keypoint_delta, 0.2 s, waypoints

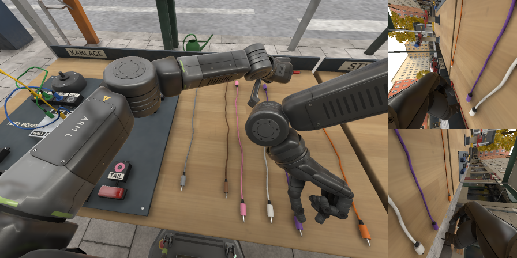R 234 363 29, -1 67 -74, 100 -4 -5, 10, tips 15 29 124, 15 64 126, 6 44 75, -10 40 66, -22 39 59. L 283 364 481, 14 67 73, -99 4 16, 10, tips 15 -29 124, 15 -65 126, 6 -43 74, -10 -40 66, -21 -39 59. Base. Camera 419, -2 82 57, 100 2 0

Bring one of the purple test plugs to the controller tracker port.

R500509500495500500504499499t500500500i500500500m500500499r500500500l501501499 L500508499496500502505500500t500500501i500500500m500500500r500500500l500500500 B500500500
